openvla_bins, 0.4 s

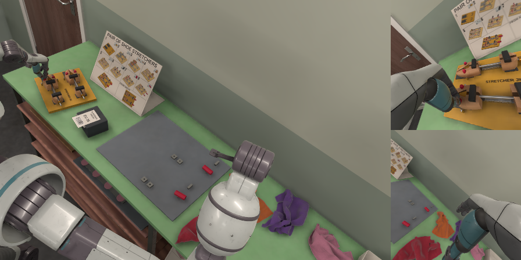R 146 141 1042, -13 66 74, 45 -62 63, 119, tips 21 -14 152, 30 130 154, 6 130 155. L -821 -294 1783, -11 63 77, -46 65 -60, 0, tips 21 -50 153, 25 -65 155, 9 -54 87. Base. Camera 1303, 13 -66 -74

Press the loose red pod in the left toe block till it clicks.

128 132 128 128 128 128 255 128 128 128 128 128 128 128 128 128 127 136 137 128 128 128 0 128 127 128 128 128 128 128 127 125 128 128 128
